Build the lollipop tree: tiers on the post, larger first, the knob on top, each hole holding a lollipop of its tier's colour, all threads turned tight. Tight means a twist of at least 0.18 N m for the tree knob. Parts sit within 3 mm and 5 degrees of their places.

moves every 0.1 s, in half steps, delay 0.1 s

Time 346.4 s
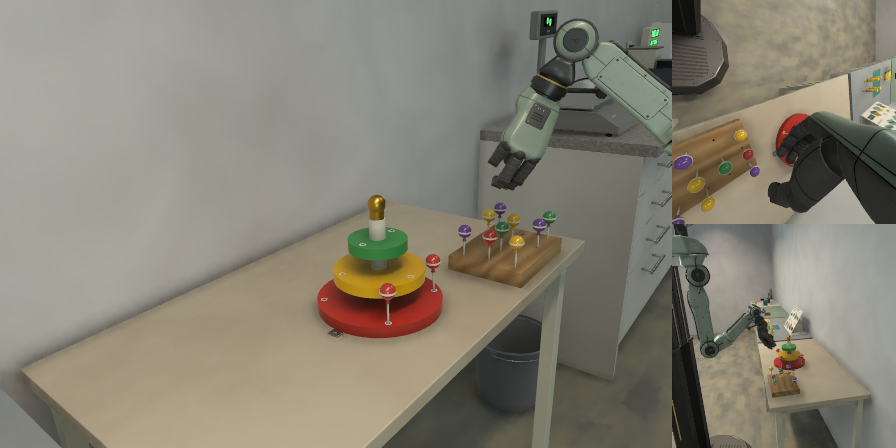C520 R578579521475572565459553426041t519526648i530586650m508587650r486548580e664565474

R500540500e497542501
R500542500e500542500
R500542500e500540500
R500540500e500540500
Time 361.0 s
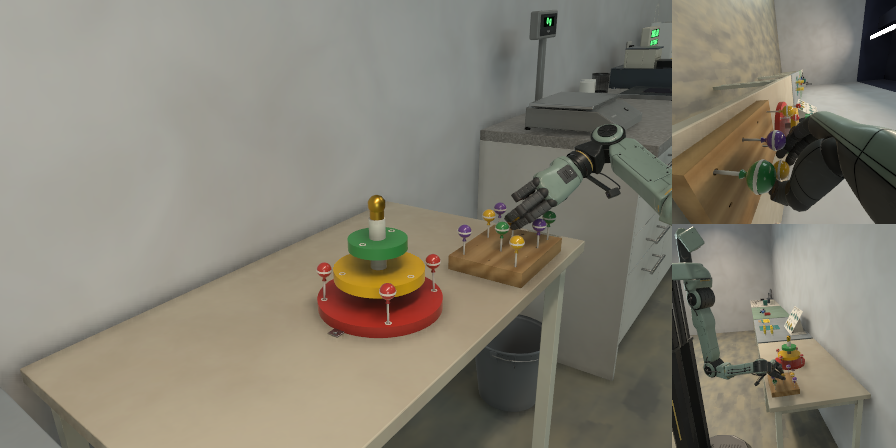C520 R595614553433567532447487416029t519532648i531580650m508580649r487548580e663592480

Rt500501500i500499500m500499500
Rt501505498i499499499m500498498r500500497
Rt501511496i499496498m499496497r500500496
Rt501511497
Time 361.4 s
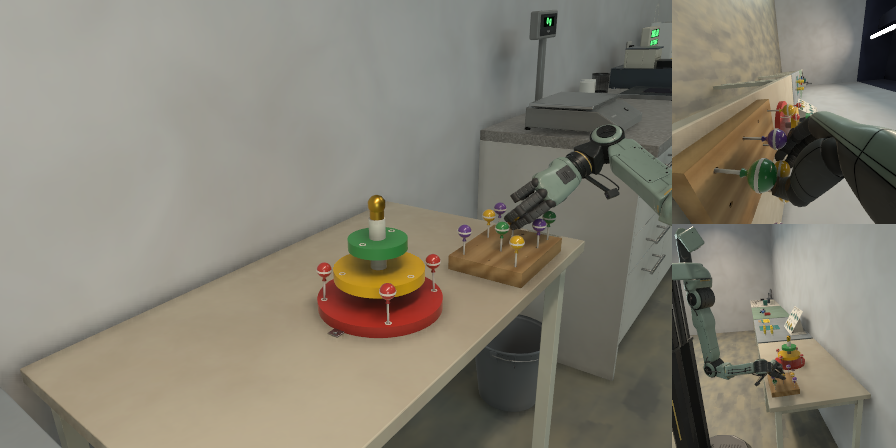C520 R595614553433567532447487416022t520535648i530577649m508577649r487548578e663592480

R500496500t501510498i500494499m500494499r500500497
R500480500m500494498r500500497
R500462500r500500497
R500448500t500511498i499494499m500493498r500501497
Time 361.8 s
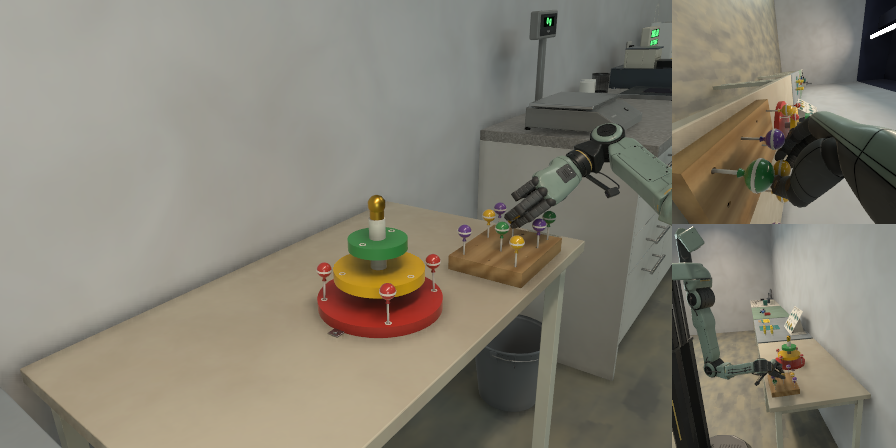C520 R595611553433567532447487416021t520536648i531576649m508577649r487549574e663592481

R496440500t500512497r500501497
R473442496
R448446488t501512497r500501497
R430452470500502500500
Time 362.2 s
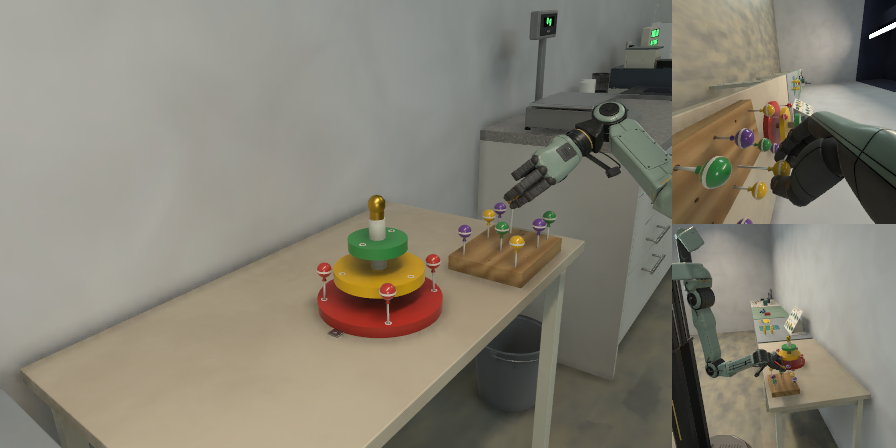C520 R591598552433567532447487416021t519536648i531575650m508577650r487550570e662592485

R421458452
R422464437r500502499
R425472430
R428480424499502502500
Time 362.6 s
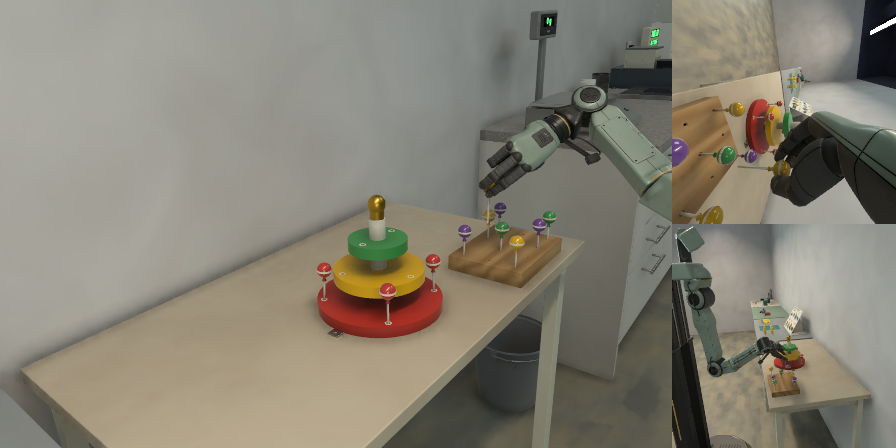C520 R573590541434568533446488417021t520536648i531575650m508577650r486551568e660592483

R431484419
R432488415501502503500
R434492416
R435496415
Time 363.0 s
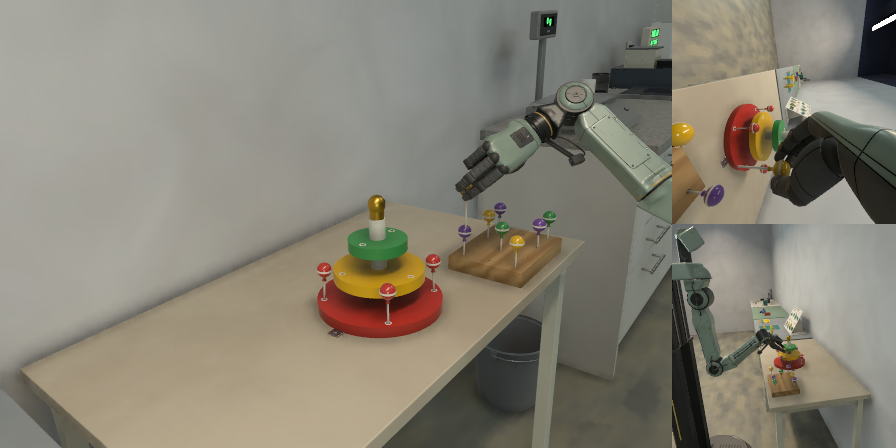C520 R560587526435568535444488418021t520536648i531575650m508577650r486552568e660592479

R435500415499500502500
R435504415499502502500
R435508415
R434512416499500502500
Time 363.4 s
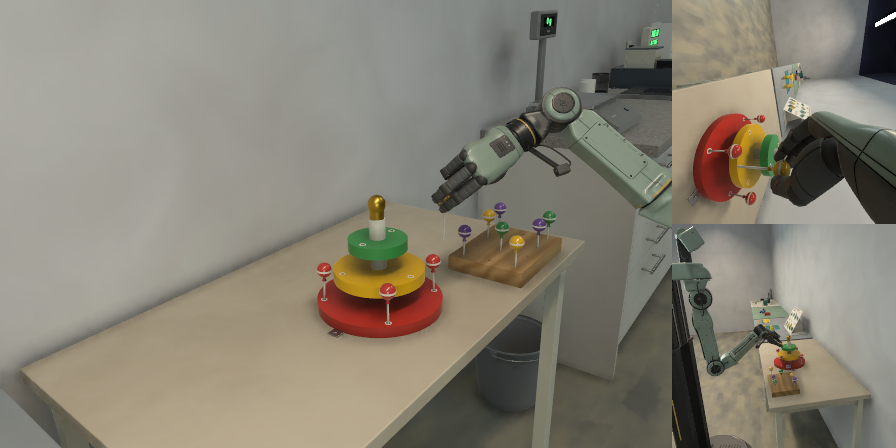C520 R543586505436568536442488419021t520536648i531575650m508577650r486552568e659592477

R436518422
R450522442499500502500
R467522464
R484516483
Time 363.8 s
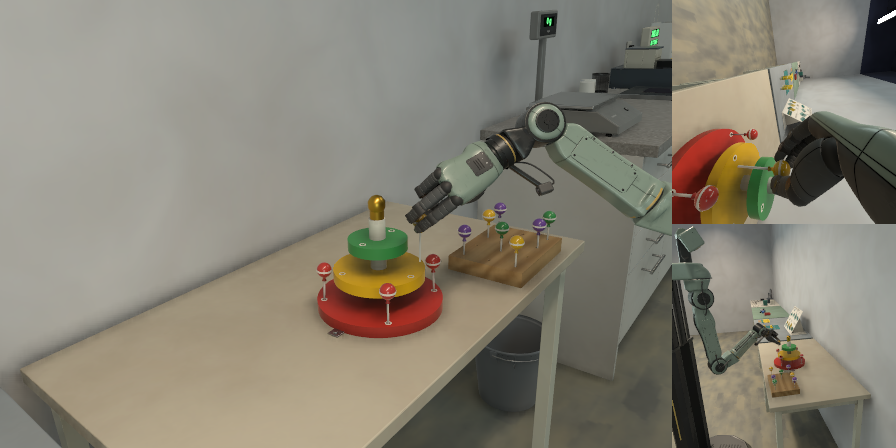C520 R531589491436567536442488420021t520536648i531575650m508577650r486552568e655592477

hold
R502502501
hold
hold
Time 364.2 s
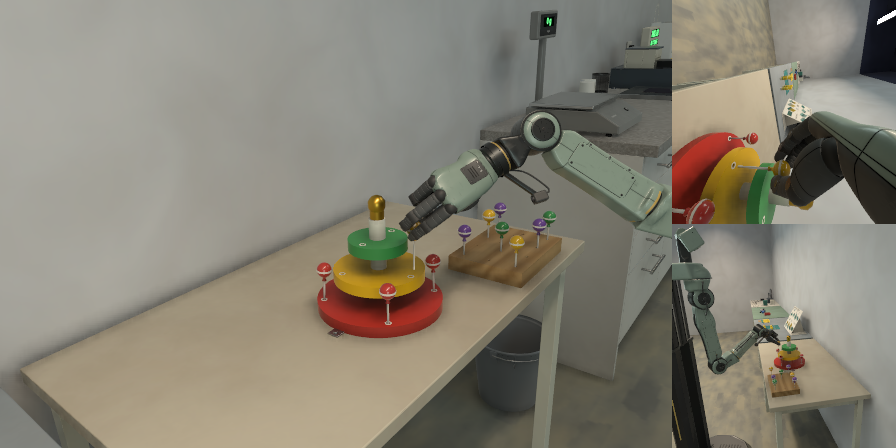C520 R529591489435567536442487419021t520536648i531575650m508577650r486552568e655592477

hold
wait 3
R498506499
R495512497
R494512499
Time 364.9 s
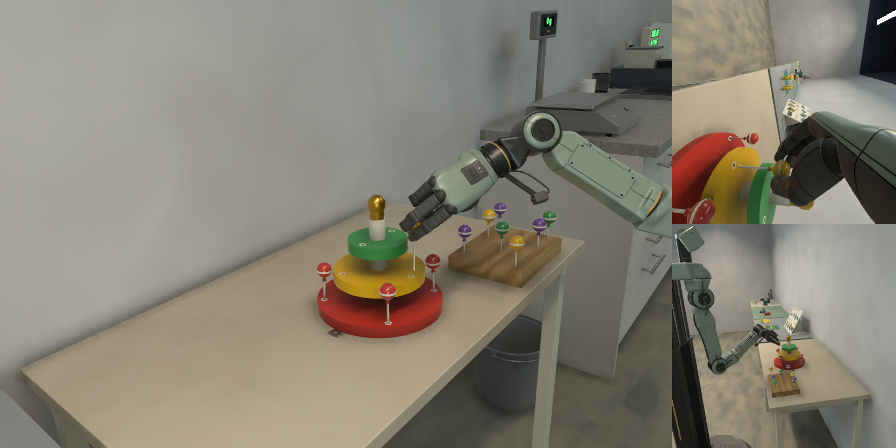C520 R529592489435567536442487419021t520536648i531575650m508577650r486552568e655592477

R494510499
R494510499
R496510500
R497510501
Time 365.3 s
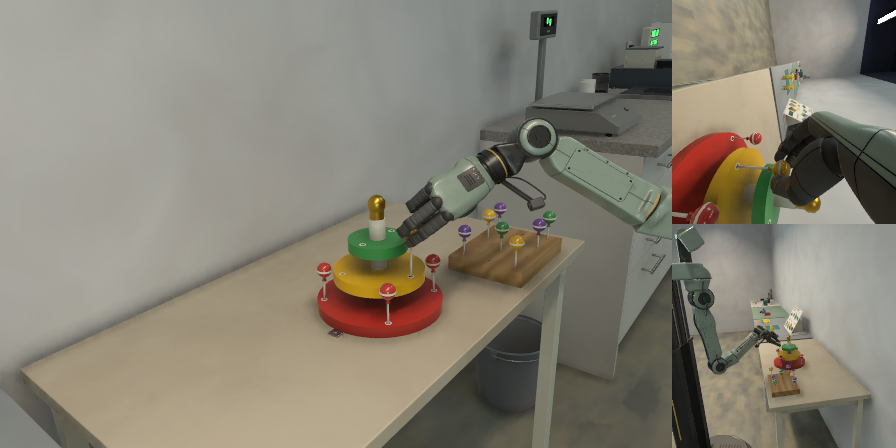C520 R527595489435567536442487419021t520536648i531575650m508577650r486552568e655592477

R500512500
R504514502
R503514504
R501512503
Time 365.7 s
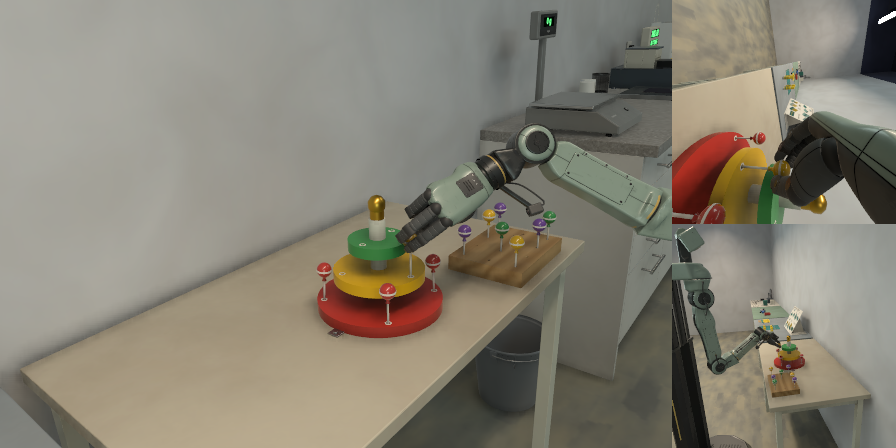C520 R527598489435567536442487419021t520536648i531575650m508577650r486552568e657592476

R500508500
hold
hold
Rt500509498i499496499m500495498
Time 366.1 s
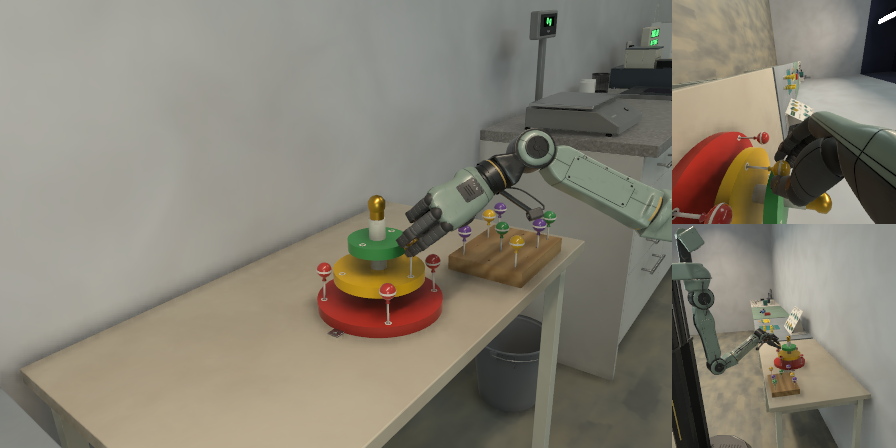C520 R527599489435567536442487419021t520536648i531575650m508577650r486552568e657592476

Rt500503499i500499499m500498499
Rt500499500i500501500m500501500
hold
Ri500501500m500501500
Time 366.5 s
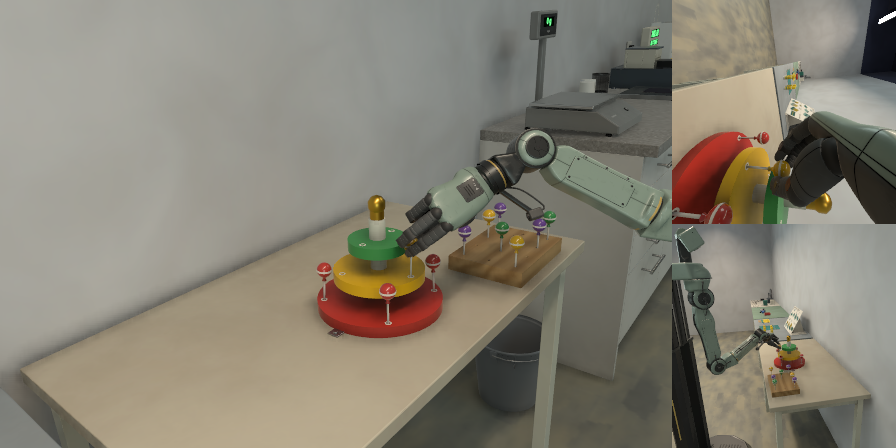C520 R527599489435567536442487419024t519534648i531577650m508578650r486552568e657592476

Rt500499500i500501500m500501500
Rt500497500i500503500m500503500
Rt500493500i500507500m500507500r500498503
Rt500495500m500505500r500497507
Rr500497508
R502498501r500499507
